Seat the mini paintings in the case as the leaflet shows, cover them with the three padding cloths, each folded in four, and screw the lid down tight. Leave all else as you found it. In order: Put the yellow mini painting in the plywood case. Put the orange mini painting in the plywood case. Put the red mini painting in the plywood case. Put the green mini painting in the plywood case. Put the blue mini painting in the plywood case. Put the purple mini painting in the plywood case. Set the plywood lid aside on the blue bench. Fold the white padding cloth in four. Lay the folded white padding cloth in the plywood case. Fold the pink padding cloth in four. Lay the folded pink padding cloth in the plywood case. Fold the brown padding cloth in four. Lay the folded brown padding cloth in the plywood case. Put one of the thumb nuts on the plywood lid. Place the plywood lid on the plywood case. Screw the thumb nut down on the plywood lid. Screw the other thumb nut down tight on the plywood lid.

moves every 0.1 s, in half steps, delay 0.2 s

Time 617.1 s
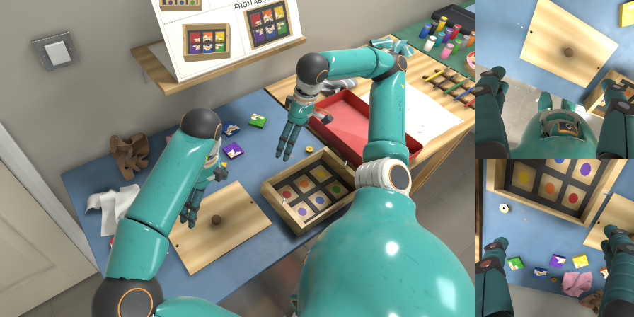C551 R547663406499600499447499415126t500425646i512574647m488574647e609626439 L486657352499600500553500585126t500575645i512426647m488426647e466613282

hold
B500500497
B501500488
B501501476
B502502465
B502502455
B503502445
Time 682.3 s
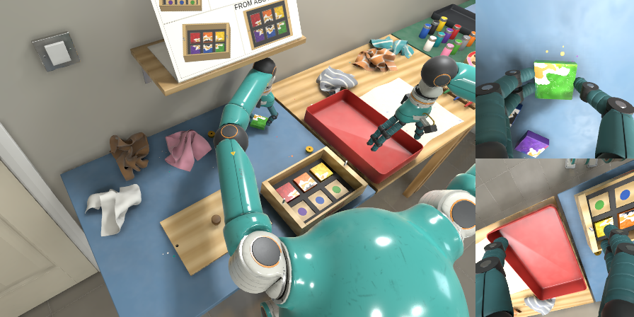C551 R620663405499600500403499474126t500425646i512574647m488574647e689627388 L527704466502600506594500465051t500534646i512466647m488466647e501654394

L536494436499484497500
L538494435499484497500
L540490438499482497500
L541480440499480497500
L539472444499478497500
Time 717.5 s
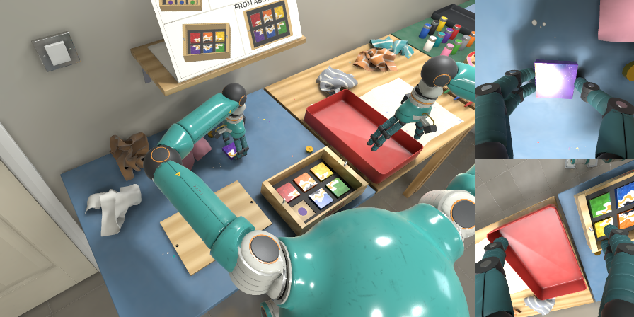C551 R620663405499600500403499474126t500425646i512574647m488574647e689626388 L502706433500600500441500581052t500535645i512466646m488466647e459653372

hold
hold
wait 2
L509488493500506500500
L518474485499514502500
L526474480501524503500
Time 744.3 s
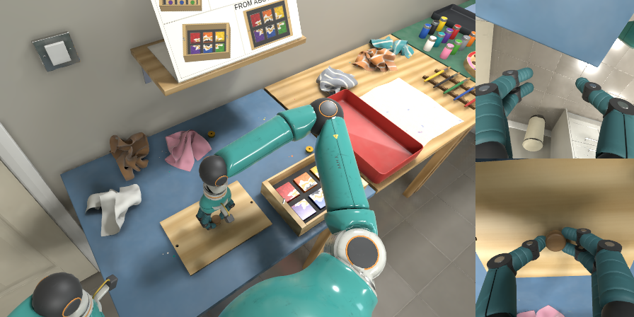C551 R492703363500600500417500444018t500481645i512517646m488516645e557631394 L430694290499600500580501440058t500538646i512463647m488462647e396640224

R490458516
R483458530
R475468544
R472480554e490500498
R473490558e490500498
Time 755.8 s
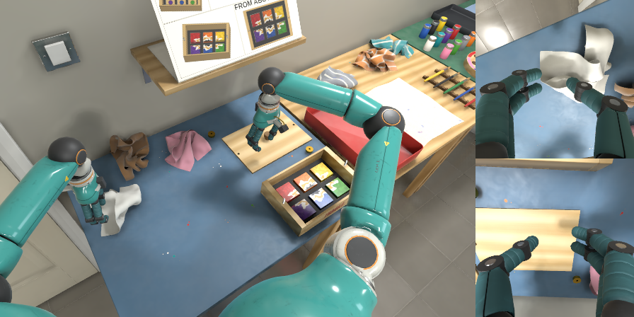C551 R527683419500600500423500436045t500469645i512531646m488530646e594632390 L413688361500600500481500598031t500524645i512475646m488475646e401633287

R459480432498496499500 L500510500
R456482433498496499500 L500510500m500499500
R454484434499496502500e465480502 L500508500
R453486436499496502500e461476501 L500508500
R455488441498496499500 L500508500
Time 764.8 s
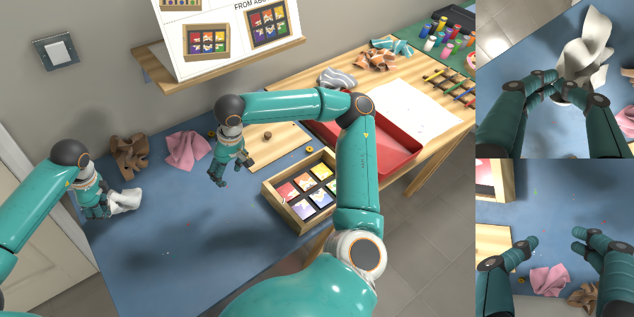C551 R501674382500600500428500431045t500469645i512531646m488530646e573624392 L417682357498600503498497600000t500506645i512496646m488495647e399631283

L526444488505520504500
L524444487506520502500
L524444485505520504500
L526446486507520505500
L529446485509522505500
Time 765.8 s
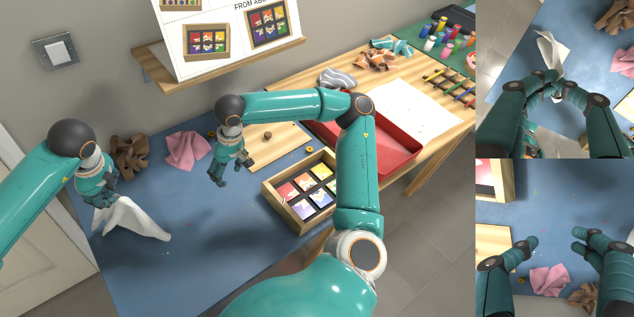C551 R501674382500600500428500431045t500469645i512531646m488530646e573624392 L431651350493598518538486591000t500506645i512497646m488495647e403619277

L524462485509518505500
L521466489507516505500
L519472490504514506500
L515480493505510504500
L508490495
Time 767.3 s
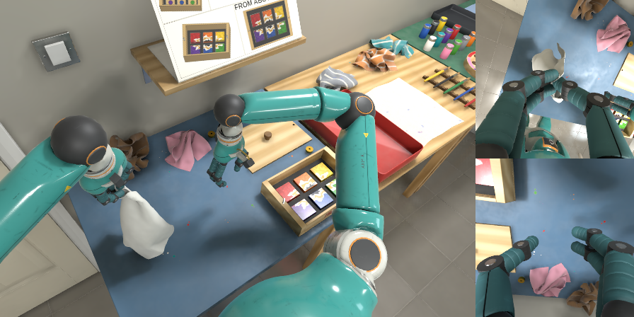C551 R501674382500600500428500431045t500469645i512531646m488530646e573624392 L441637345491595530559481579000t500506645i512497646m488495646e405613274

hold
hold
hold
hold
hold
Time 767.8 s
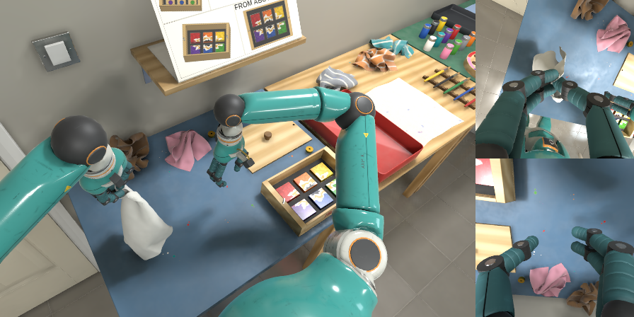C551 R501674382500600500428500431045t500469645i512531646m488530646e573624392 L441637345491595530559481579000t500506645i512497646m488495646e405613274

hold
hold
hold
hold
hold
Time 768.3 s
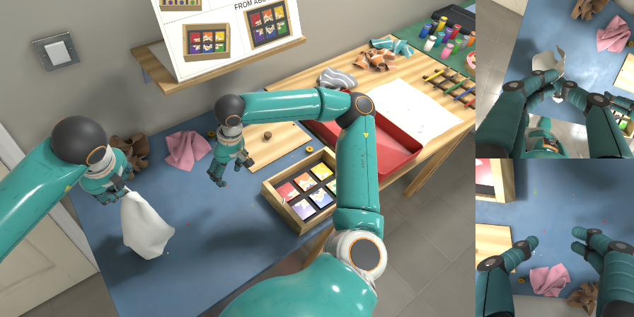C551 R501674382500600500428500431045t500469645i512531646m488530646e573624392 L441637345491595530559481579000t500506645i512497646m488495646e405613274

hold
hold
hold
hold
hold
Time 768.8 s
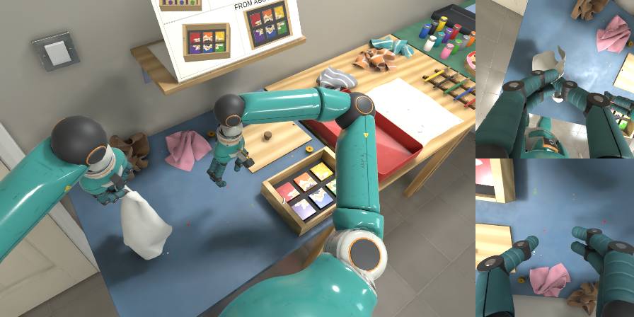C551 R501674382500600500428500431045t500469645i512531646m488530646e573624392 L441637345491595530559481579000t500506645i512497646m488495646e405613274

hold
hold
hold
hold
hold
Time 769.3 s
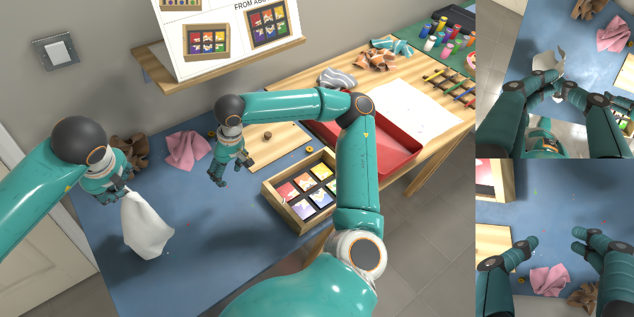C551 R501674382500600500428500431045t500469645i512531646m488530646e573624392 L441637345491595530559481579000t500506645i512497646m488495646e405613274

hold
hold
hold
hold
hold
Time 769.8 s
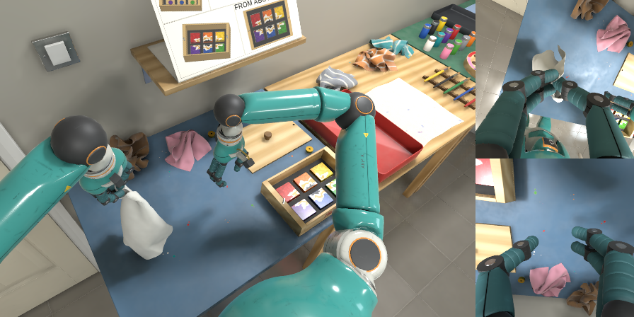C551 R501674382500600500428500431045t500469645i512531646m488530646e573624392 L441637345491595530559481579000t500506645i512497646m488495646e405613274

hold
hold
hold
hold
L509500503
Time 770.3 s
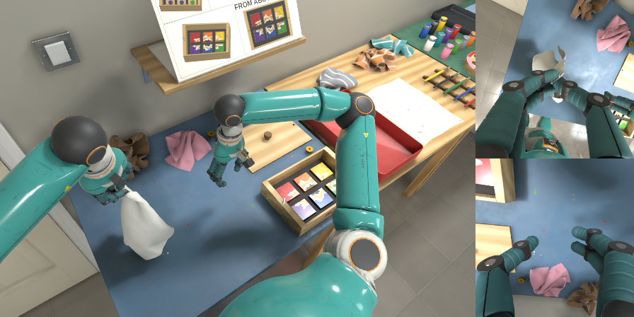C551 R501674382500600500428500431045t500469645i512531646m488530646e573624392 L441637345491595530559481579000t500506645i512497646m488495646e405613274

L520500509
L529500513498500499500
L535500515496498499500
L539502516496498499500
L538504518496498499500
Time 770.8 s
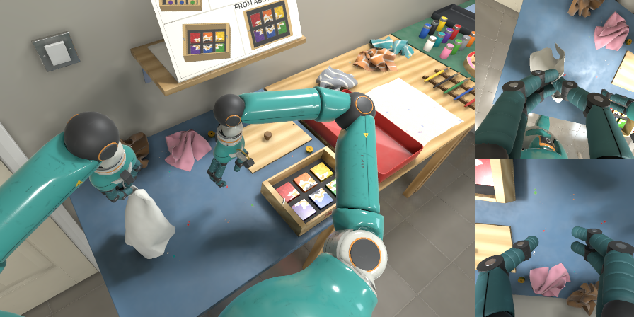C551 R501674382500600500428500431045t500469645i512531646m488530646e573624392 L446637347491595529559482579000t500506645i512497646m488495646e407612277

L538504518497498497500
L538506518497498497500e523488525
L538512518497498497500
L536518517497498497500
L531526515498496495500
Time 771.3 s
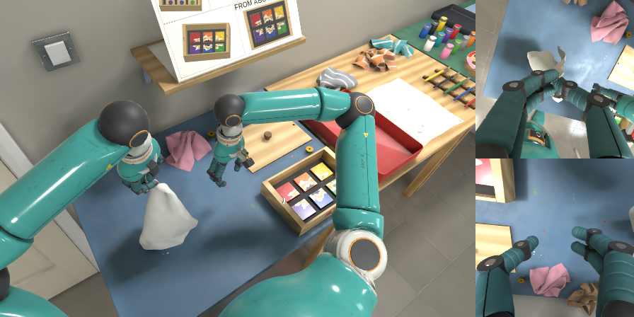C551 R501674382500600500428500431045t500469645i512531646m488530646e573624392 L456638352492596525557483581000t500506645i512497646m488495646e413609285

L525530513498496495500
L518534509497498497500
L509538505497500497500
L498540499494500498500
L489540494
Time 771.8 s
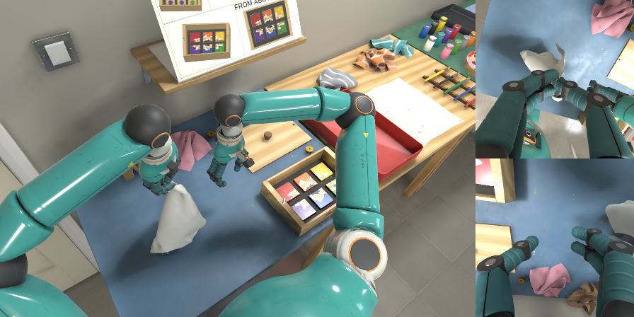C551 R501674382500600500428500431045t500469645i512531646m488530646e573624392 L464646355495597522554484583000t500506645i512497646m488495646e416610292

L483540489496500499500
L481538487496500499500
L481536487496500499500
L479534486496500501500
L478534486496500501500e485510484
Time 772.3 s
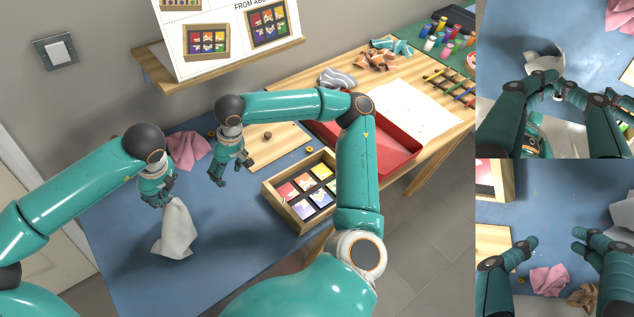C551 R501674382500600500428500431045t500469645i512531646m488530646e573624392 L460657353496598519554486583000t500506645i512497646m488495646e412615291

L478534486496500501500
L478532486
L478534486496500501500
L478534486
L477534487496500499500
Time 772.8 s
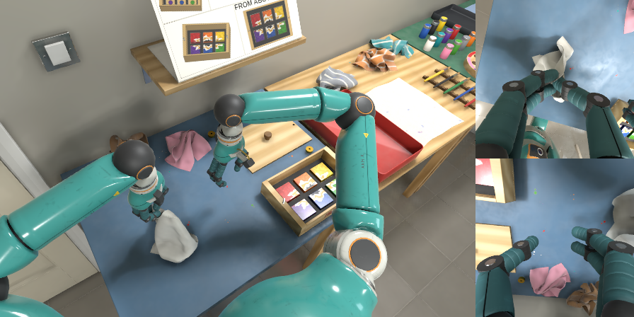C551 R501674382500600500428500431045t500469645i512531646m488530646e573624392 L454667349496599515553489584000t500506645i512497646m488495646e407619287

L478534486494500500500
L476532485
L475532487496502501500
L473532486496502501500
L473530486496502501500
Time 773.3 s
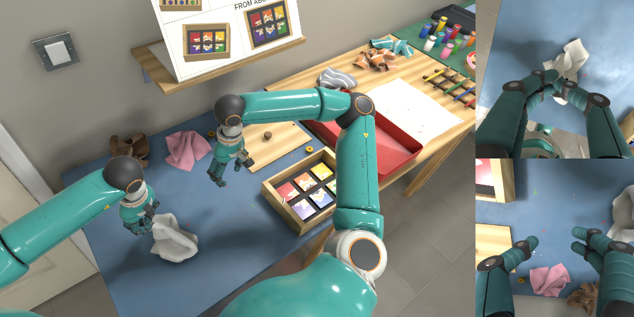C551 R501674382500600500428500431045t500469645i512531646m488530646e573624392 L447676345496599511554493584000t500506645i512497646m488495646e402624283

L474530484496502501500
L472530483496502501500
L472528483
L471526485496502499500e489508477
L469526485496502499500
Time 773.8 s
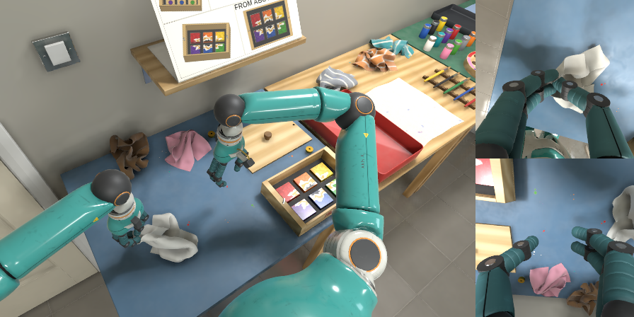C551 R501674382500600500428500431045t500469645i512531646m488530646e573624392 L440685341496600507555497583000t500506645i512497646m488495646e398629278

L470526483496502499500
L468524482
L468522482498502499500
L468522482496504499500
L466522481496504499500
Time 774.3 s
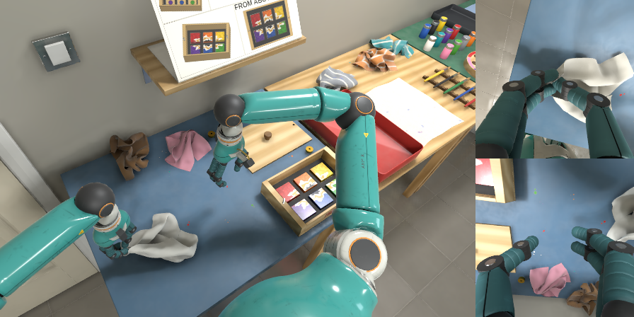C551 R501674382500600500428500431045t500469645i512531646m488530646e573624392 L431692336497600504556498583000t500506645i512497646m488495646e395633271

L466520481498504499500
L467518480498504499500
L468514482498504499500
L472512483498504499500
L475510487498504499500t500477487
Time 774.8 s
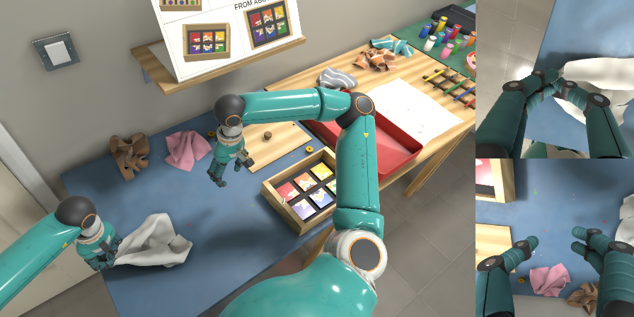C551 R501674382500600500428500431045t500469645i512531646m488530646e573624392 L422697330498600501560500580000t500506645i512497646m488495646e392636263

L481510489
L486508493498502499500
L493502495
L496500499
hold
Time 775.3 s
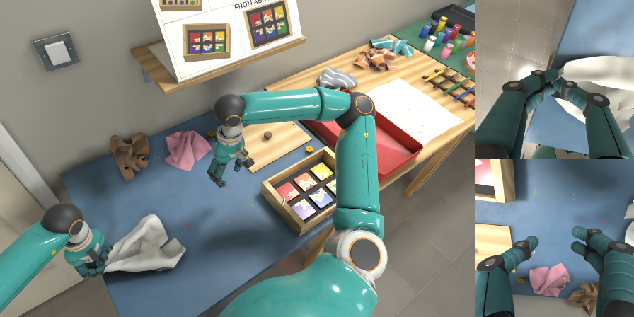C551 R501674382500600500428500431045t500469645i512531646m488530646e573624392 L417700327499600500562501578000t500506645i512497646m488495647e391638258

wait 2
R497500497
R485504484500502500500t500505500i500496500m500496500
R470508470500506500500
R456514456500508500500
R446516449500508500500t500501500i500500501m500500501
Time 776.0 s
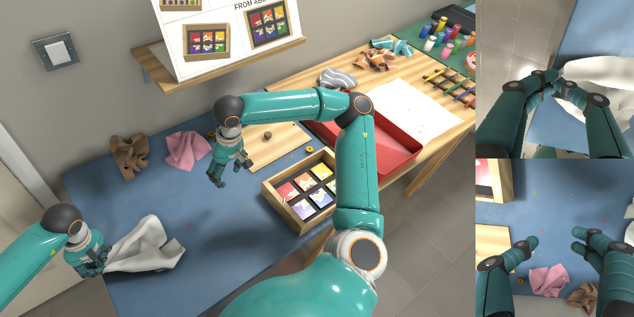C551 R500674381500600500428500431044t500470645i512530646m488530646e572624392 L417700327499600500562501578000t500506645i512497646m488495647e391638258

R440518442500508500500t500507499i500496500m500496500e431490492
R439518440500510500500t500502500i500499500m500499500e428488487
R441516440499510502500t500507498i500494499m500494499e429494485
R443516445499510502500t500497500i500499500m500500501e434496482
R449514452499508502500t500497501m500500501
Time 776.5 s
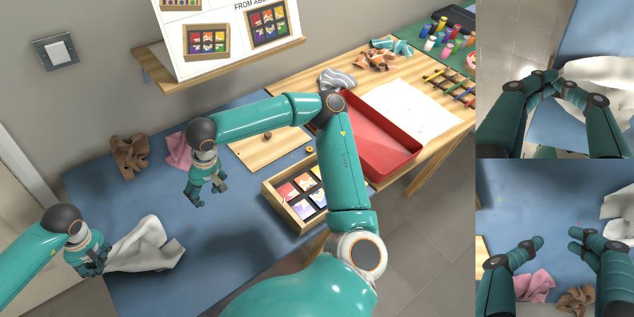C551 R485678366501600500422500437032t500477645i512526646m488525646e554622390 L416700327499600500562501578000t500506645i512497646m488495647e391638258

R458512457500506500500
R466510464500506500500t500498501
R473508473
R486504486499502502500
hold
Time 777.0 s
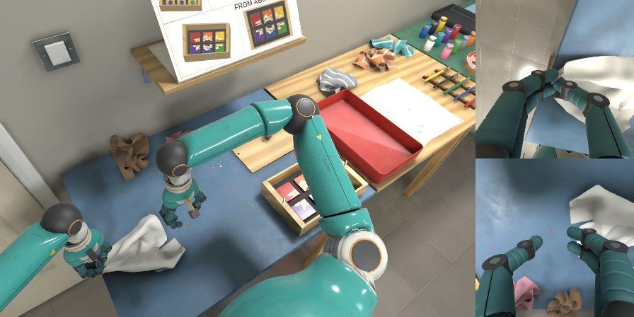C551 R472682354501600500418500443033t500474646i512524646m488525647e538621385 L416700327499600500562501578000t500506645i512497646m488495647e391638258

hold
R496500499500492500500
R493500495500484500500
R491502495500478500500
R489504494500472500500
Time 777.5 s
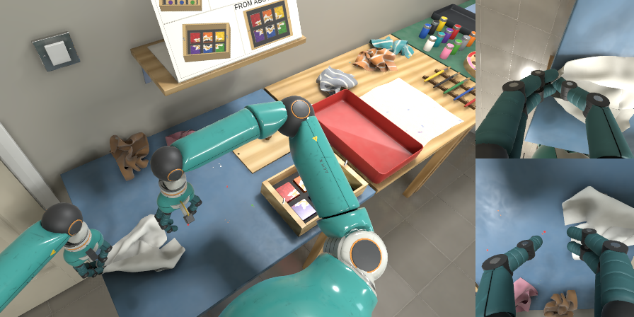C551 R470682352500600500418500442033t500474646i512524646m488525647e535622384 L417700327499600500562501578000t500506645i512497646m488495647e391638258

R489506494500468500500e487504495
R488506493500468500500 Le502494501
R488508491502468501500
R488512491502468501500
R488514493500468500500
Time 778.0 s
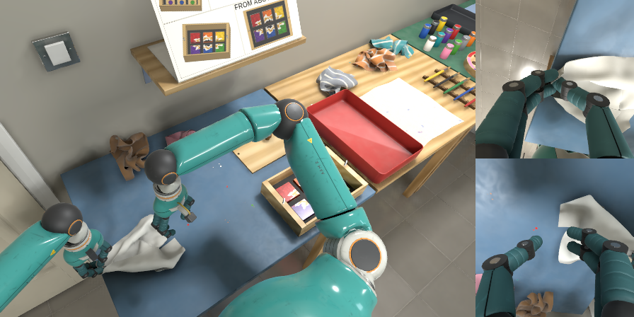C551 R467683350500600500436500423033t500474646i512524646m488525647e532623383 L416700327499600500562501578000t500506645i512497646m488495647e391638258

R488518493500468500500
R489522494500468500500
R491524495500466500500
R493530495500466500500
R493536495500468500500e492520504
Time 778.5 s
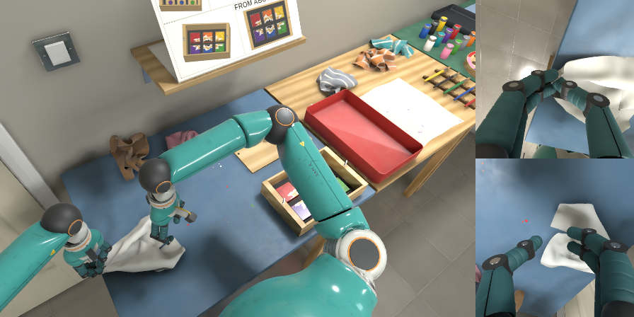C551 R463688348500600500463500407033t500474646i512524646m488525647e528628383 L416700327499600500562501578000t500506645i512497646m488495647e391637258

R497540497499474502500e494520504
R499542497500480500500e496520505
R500540500500488500500
R500534500500492500500
R500526500500494500500
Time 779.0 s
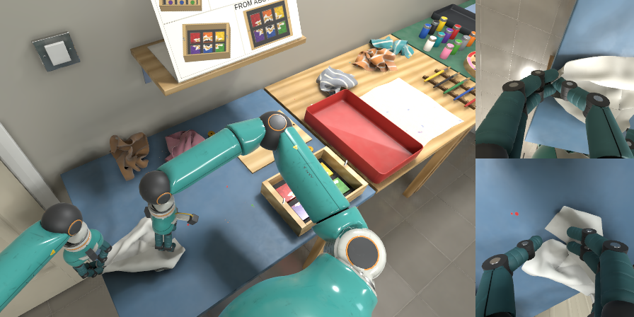C551 R462698348500600500490500401033t500474646i512524646m488525647e525634384 L416700327499600500562501578000t500506645i512497646m488495647e391637258

R500522500
R500512500500498500500
hold
hold
hold
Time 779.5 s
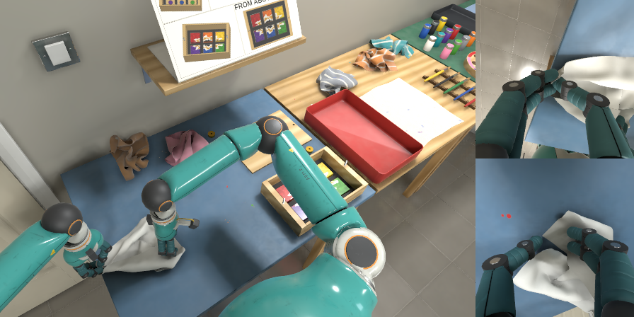C551 R462705348500600500495500400033t500474646i512524646m488525647e524638385 L416700327499600500562501578000t500506645i512497646m488495647e391637258

R499502502
R499504502
R500506500
R500508500
R500510500
R500510500
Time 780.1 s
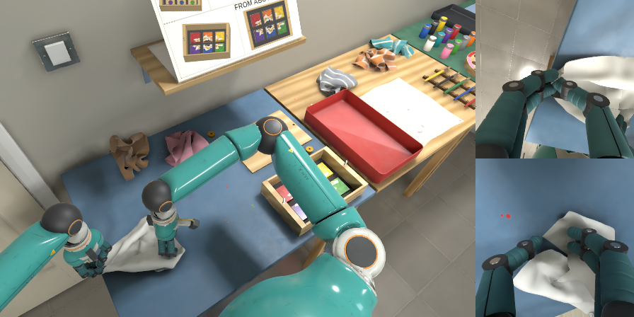C551 R462706348500600500495500400033t500474646i512524646m488525647e524638385 L416700327499600500562501578000t500506645i512497646m488495647e391637258

R500500500
Ri500501501
Ri500502501m500501500
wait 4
Rt500503500i500498501m500497500
Rt500505500i500495500m500495500
Rt500505500i500495500m500495500
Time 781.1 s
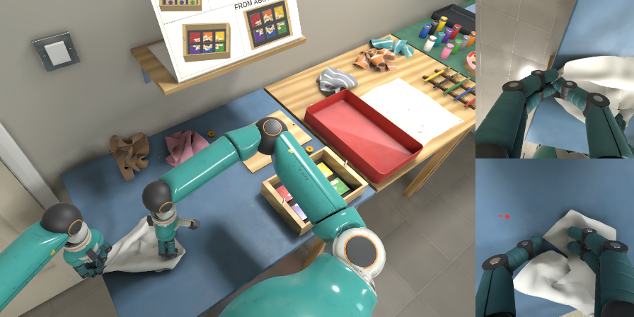C551 R462706348500600500495500400034t500474646i512525647m488525647e524639385 L416700327499600500562501578000t500506645i512497646m488495647e391637258

Rt500505500i500494500m500495500
Rt500505500i500495500m500495500
Rt500505500i500495500m500495500
R500502500t500505500i500494500m500495500
R500504500t500505500i500495500m500494500
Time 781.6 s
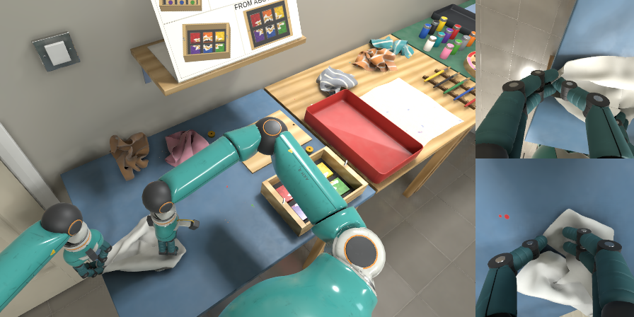C551 R462706348500600500495500400019t500482646i512518647m488518647e524639385 L416700327499600500562501578000t500506645i512497646m488495646e391637258

Rt500505500i500494500m500495500
R502506501t500505500i500495500m500495500
Rt500505500i500495500m500495500
R501506503500502500500t500505500i500495500m500495500
Rt500505500i500495500m500495500
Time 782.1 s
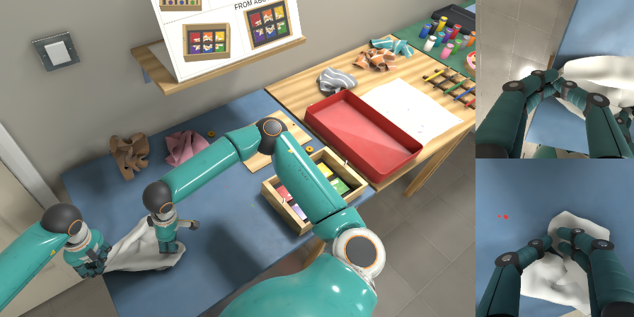C551 R462707347500600500495500400005t500489646i512510647m488511647e524639385 L416700327499600500562501578000t500506645i512497646m488495647e391637257

R499504502500500500500t500505500i500495500m500495500
Rt500505500i500495500m500495500
R500506500t500505500i500495500m500495500
Rt500503499i500498499m500498499
Rt500512494i500491496m500491496
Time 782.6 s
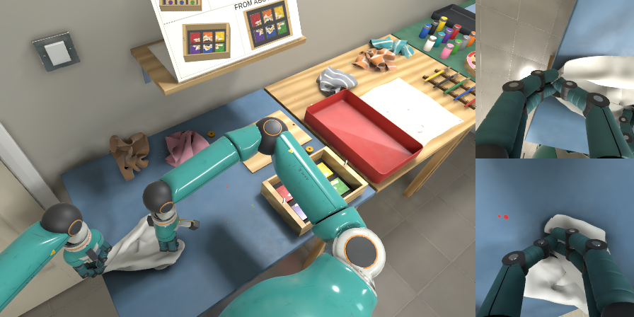C551 R462706348500600500494500400000t500496646i512504647m488505647e524639385 L416700327499600500562501578000t500506645i512497646m488495646e391637258

R501506503t500521488i500484492m500484492
Rt500523485i500481490m500481490
Rm500483491
R500504500
Rt500520487
hold
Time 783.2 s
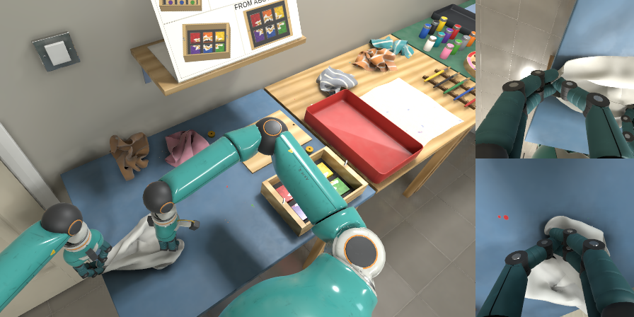C551 R462707348500600500494500400000t500501644i512501646m488500645e524639385 L416700327499600500562501578000t500506645i512497646m488495646e391637258

R500506500
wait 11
R499498502
R499490502
R500482500
R500476500
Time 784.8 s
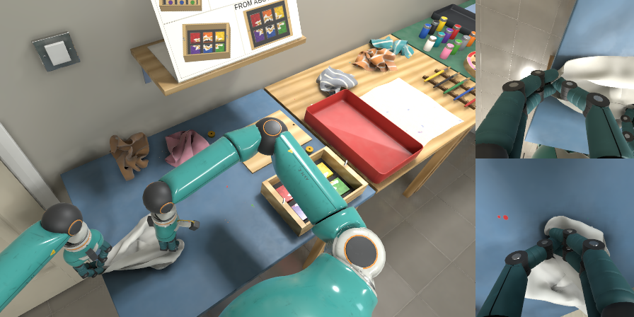C551 R462707348500600500494500400000t500501644i512501646m488500645e524639385 L416700327499600500562501578000t500506645i512497646m488495647e391637258

R500474500
R500476500
R500478500
R500482500
R500486500
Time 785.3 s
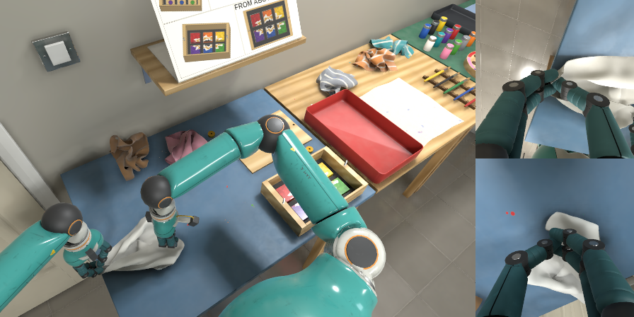C551 R462701348500600500494500400000t500501644i512501645m488499645e525637385 L416700327499600500562501578000t500506645i512497646m488495646e391637258

R499488502
hold
R500498500t500494502i500503501m500505502
hold
Rt500494501i500503501m500505501
